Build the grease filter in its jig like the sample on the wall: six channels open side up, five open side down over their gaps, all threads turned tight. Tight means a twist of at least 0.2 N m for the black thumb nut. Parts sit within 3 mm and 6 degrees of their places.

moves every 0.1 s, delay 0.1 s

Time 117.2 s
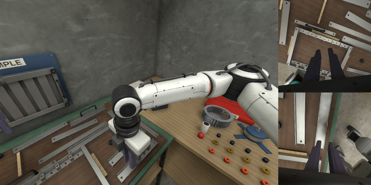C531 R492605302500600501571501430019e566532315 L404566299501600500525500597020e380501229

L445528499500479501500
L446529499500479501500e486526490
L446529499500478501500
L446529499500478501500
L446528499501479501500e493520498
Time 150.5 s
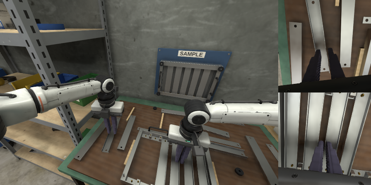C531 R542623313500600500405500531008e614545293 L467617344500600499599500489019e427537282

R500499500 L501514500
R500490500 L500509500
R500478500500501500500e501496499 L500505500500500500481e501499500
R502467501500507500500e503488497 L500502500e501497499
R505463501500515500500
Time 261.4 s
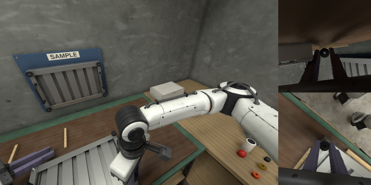C531 R495614294499600500449500414023e567546316 L405617321548534581414501551025e368564198

L500512499500500501510e503510498
L500512499500500502509
hold
L500511499501501501500
hold
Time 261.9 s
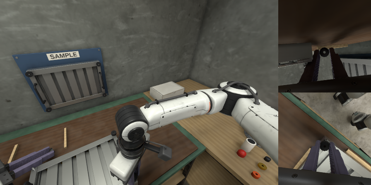C531 R495613294499600500449500414023e567545316 L403617322547535581413501550033e368564198

hold
L504511498500501502500
L505510499496501504500
L506509500491501506500e496489508
L507507501488501508500e496487511
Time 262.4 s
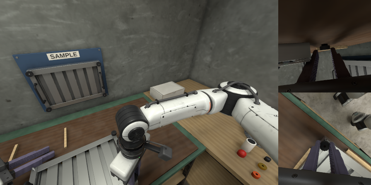C531 R495613294499600500449500414023e567545316 L404618321547540579414501551033e368563199

L507505500487501509500
L506502499486500508500
L506500499483500510500
L503501499475500515500
L496502501470499518500
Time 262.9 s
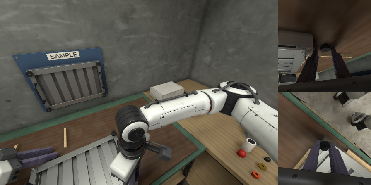C531 R495614294500600500449500414023e567545316 L407620321536573557415501553034e366556211

L495501501469498520500
L497501499469499520500
L497499500471499518500e525507568
L499500499472499517500e533513565
L501502497470500517500
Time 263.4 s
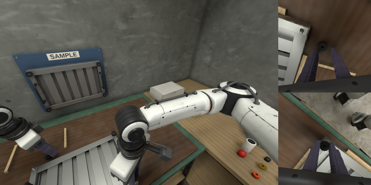C531 R495613294500600500449500414023e567545316 L405620321504600508414500551034e377558245

L501501499469500518500
L500500499472500516500
L500500498476501514500
L500500499480501512500
L501500500484501510500
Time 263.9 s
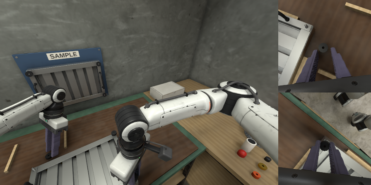C531 R495613294500600500449500414023e567545316 L404620320477589461414500551034e406555273

L500501500488500508500
L499502500494500504500
L499503499498500501466
L499504499
hold
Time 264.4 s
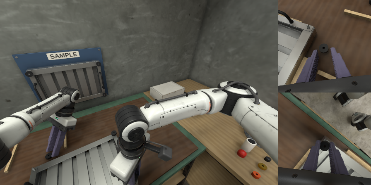C531 R495613294500600500449500414023e567545316 L404621320471582450414500551034e419555279

hold
hold
L499501500
hold
hold
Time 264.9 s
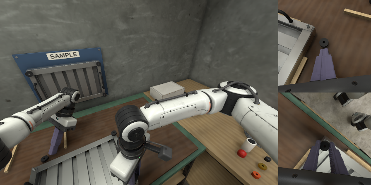C531 R495613294500600500449500414023e567545316 L404621320471582451414500551000e419555279

L500499500
L500493500
L500484500e494487500
L500469501501501500500e487472498
L499459500502502499538
Re501500500 L498464498505505496500e471459488
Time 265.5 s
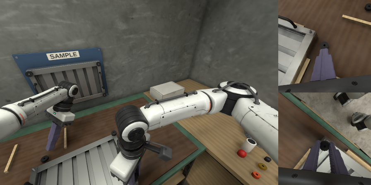C531 R495613294500600500449500414023e567545316 L404609320470583453415499552000e414545278

L497474497509509494500e461457479
L496486494513514490500e451465468
L497496494516518485500
L498501493516521482500
L500502493516522480500
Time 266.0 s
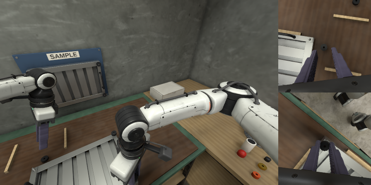C531 R495614294500600500449500414023e567545316 L403602318478595479430500571038e393531265

L500502494514519482500
L500501495509513487500
L500501497504508492500
hold
L500501500500500499500
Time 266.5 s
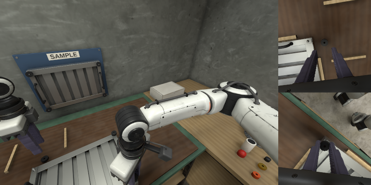C531 R495614294500600500449500414023e567545316 L403602315499600500451500587038e376534246

hold
L500500500500500500500
L500503500
L499508499
L497517498
L495527498
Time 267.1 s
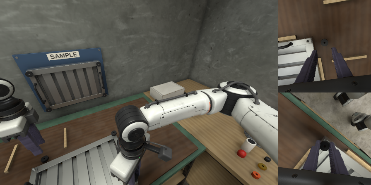C531 R495614294500600500449500414023e567545316 L403605315499600500451500587038e375536245

L494533498
L495531499
L497524499
L499517499
L500512500
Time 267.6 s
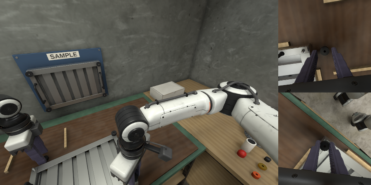C531 R495614294500600500449500414023e567545316 L401619314500600500451500587038e375541245

L500507501
L500504500500500499500
hold
hold
L500500501500500500462
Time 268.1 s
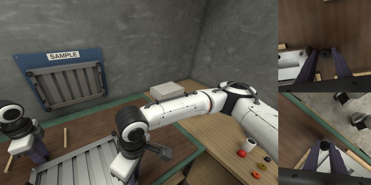C531 R495614294500600500449500414023e567545316 L401623314500600500451500587038e375543245

hold
L500500500
hold
hold
hold
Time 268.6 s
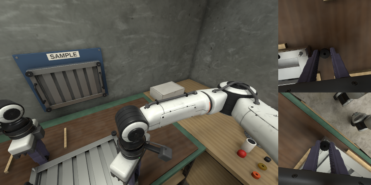C531 R495614294500600500449500414023e567545316 L401623314500600500451500587024e375543245

hold
hold
L500493500
L500484500
L500470499
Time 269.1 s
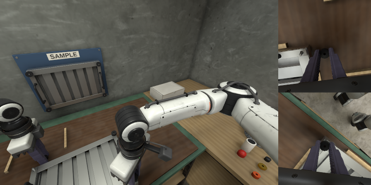C531 R495614294500600500449500414023e567545316 L401620314500600500451500587023e375542245

L499459495
L499460482e493482484
L498470468
L497483467499499500500
L498494474
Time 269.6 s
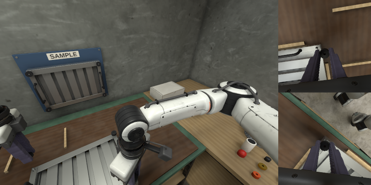C531 R495613294500600500449500414023e567545316 L400602303500600501451499587023e370535234

L499500486
hold
L500500500500500500500
hold
hold
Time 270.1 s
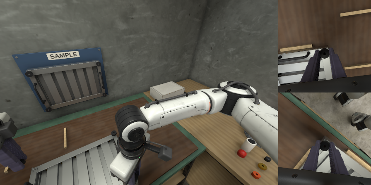C531 R495613294500600500449500414023e567545316 L400601300500600500451500587023e369535231

L502504501
L504509502
L506514503
L507517504
L506513503
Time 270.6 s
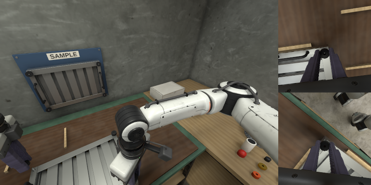C531 R495613294500600500449500414023e567545316 L402606301500600500451500587023e370536232

L503509501
L500507500
L500508500
L500509500
L500508500
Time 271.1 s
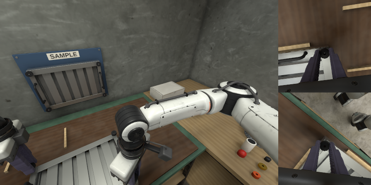C531 R495613294500600500449500414023e567545316 L403612301500600500451500587023e370539234

L500506500
L500504501
hold
hold
R499501500500522500500 L500501500500524500500e500499500
R500501501500544500500 L500501500500547500500
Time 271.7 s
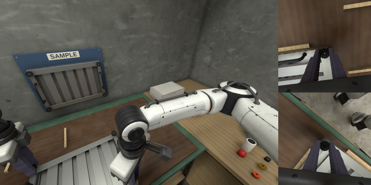C531 R495613294500600500449500414023e567545316 L403613301500600500451500587023e370539234

R500501501500551500500 L500501500500554500500
R500501500500552500500 L500501500500555500500e500498499
R500501500500552500500e499499500 L499501500500556500500
R500501500500552500500 L499501500500556500500
R500501500500552500500 L499501500500555500500
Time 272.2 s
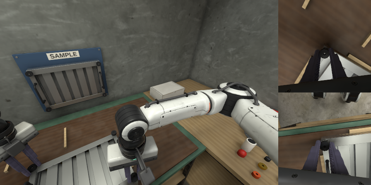C531 R495613294500600500400500496023e567546316 L403613301500600500554500584023e370539233

R500500500500552500500 L499501500500555500500
R499501500500552500500 L499501501500555500500
R499501500500552500500 L499501501500555500500e500500500
R499501500500552500500 L499501501500556500500
R499501500500551500500e500501500 L499501501500556500500
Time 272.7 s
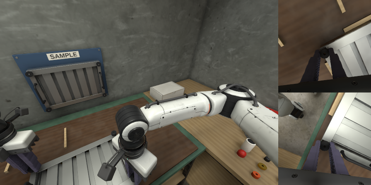C531 R496614294500600500442500581023e567548316 L403613301500600500600500496023e370540234

R499501500500551500500 L500501501500555500500
R499501500500552500500 L500501501500555500500e501498502
R498501500500552500500 L500501501500556500500
R498501500500552500500 L500501501500556500500
R498501500500552501500e502502500 L500501501500555500500
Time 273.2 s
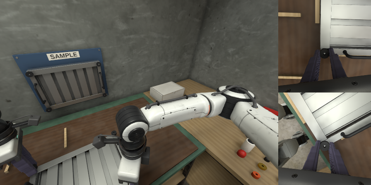C531 R496614293501600500534500594023e567549316 L402614301500600500546500411023e370540234

R498501500500551501500 L500501501500555500500e500500500
R498501500500551501500 L500501501500556500500
R498501501500552501500 L500501501500556500500
R498501501500552500500 L500501501500555500500e500499500
R498501501500552500500 L500501501500555500500
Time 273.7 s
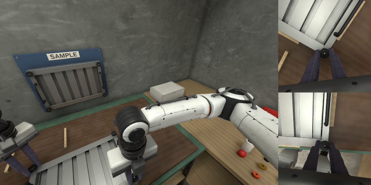C531 R496614293500600500594500533023e567550316 L402614301500600500455500411023e370540234

R498501501500552501500 L500501501500555500500
R498500501500552501500 L500501500500555500500e500500499
R499500501500551500500e499502500 L500501500500556500500
R499501501500548500511 L500501500500552500511
R499500501500530501500 L500501500500532500500
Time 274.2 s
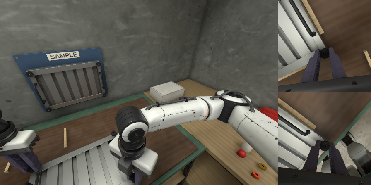C531 R495614293500600500575500433023e567552315 L403613301500600500400500504023e370540234

R499500501500511500500 L500501500500511500500
hold
hold
hold
R501501500500495500500 L500500500500496500500
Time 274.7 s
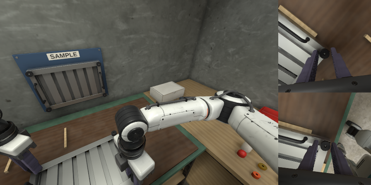C531 R495614293500600500561500421034e567553315 L403614301500600500403500523034e370540234

R501501500500475500500 L500500500500476500500
R501500499500454500500 L500500500500454500500e500498500
R500500499500444500500 L499500500500445500500
R501500500500442500500 L500500500500444500500
R501500500500442500500 L500500500500443500500e500498499
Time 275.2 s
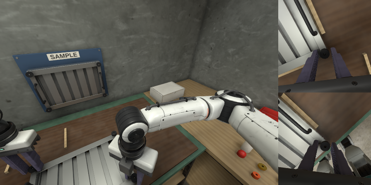C531 R495614293500600500598500478034e567552315 L403614301500600500410500457034e370541234

R500500500500442500500e500495501 L500500500500443500500
R500500500500442500500 L500500500500443500500
R500500501500442500500 L500500500500443500500
R501500501500442500500 L500500500500443500500
R500500501500442500500e501494501 L500500500500443500500
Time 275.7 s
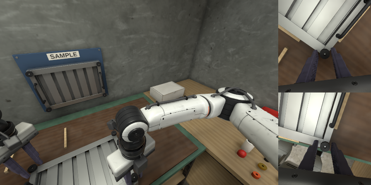C531 R495614293500600500564500577034e567550316 L403614301500600500496500400034e370540234

R500500500500442500500 L500500499500443500500e500499500
R500500500500442500500 L500500499500443500500
R500500500500442500500 L500500500500443500500
R500500500500442500500 L500501500500443499500e501498501
R500500500500442500500 L500500500500443499500
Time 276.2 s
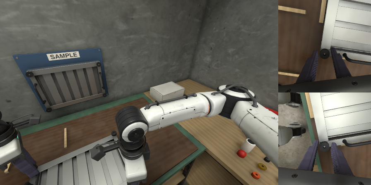C531 R496614293500600500470501596034e567548316 L403614301500600500580500440034e370541234

R500500500500442500500 L500499500500443500500
R499499500500442500500e501495501 L501499500499443500500
R499500500500442500500 L501500500500443500500e501499503
R500500500500442501500 L500500501500443500500
R500500500500442501500 L500501500500443500500
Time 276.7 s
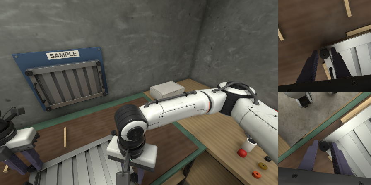C531 R495613293501600500401501517034e567546316 L403613301500600500590500543034e370539234

R500501500500442500500 L500501500500443500500e500497499
R500500500500442500500 L500500500500443500500
R500500500500442500500 L500499500500443500500
R500499500500446500466 L500500500500447499466
R500500500500466500500e500497500 L500500500501467500500
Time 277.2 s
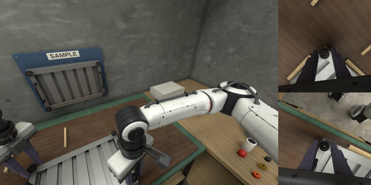C531 R495613293500600500449500414034e567545316 L403613301500600500495500600034e370539234

R500500500500488501500 L499500500500488500500
hold
R500500500500500500500
hold
hold
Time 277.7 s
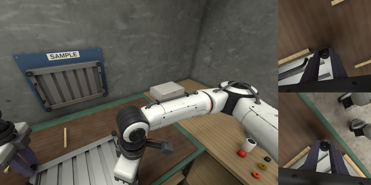C531 R495614293500600500467500406024e567545316 L403614301500600500475500597025e370539234

hold
R499500501500525500500 L500501500500524500500
R499500501500549500500 L500501500500548500500
R499500501500557500500 L500501500500556500500e500497499
R499500500500558500500e498498500 L500501500500557500500
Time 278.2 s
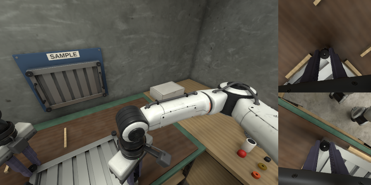C531 R495614293500600500428500430024e567546316 L403614301500600500521500598025e370540234

R499500500500559500500 L500501500500557500500
R499500500500558500500 L500501500500557500500
R499500500500558500500 L500501500500557500500
R499500500500558500500 L500501500500557500500
R499500500500558500500 L500501500500557500500
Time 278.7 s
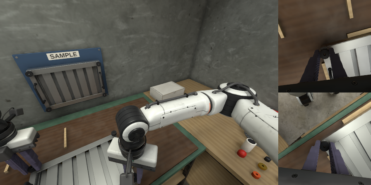C531 R496614293500600500410500543024e567547316 L403614301500600500599500517025e370539234

R499500500500558500500 L500501500500557500500e500500500
R499500500500558500500 L500501500500557500500
R499500500499558500500e500500500 L500501500500557500500
R499500500499558500500 L500501500500557500500e500499500
R499500500500559500500 L500501500500557500500
